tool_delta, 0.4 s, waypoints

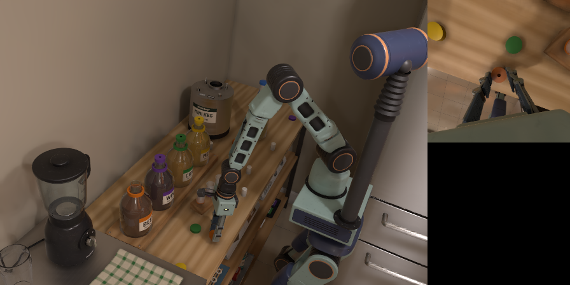R 115 1179 1154, -10 100 -2, -19 0 98, 39. Base. Camera 1219, 5 56 82, 100 -9 0

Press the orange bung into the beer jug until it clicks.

R506501483500500500494 B500500500
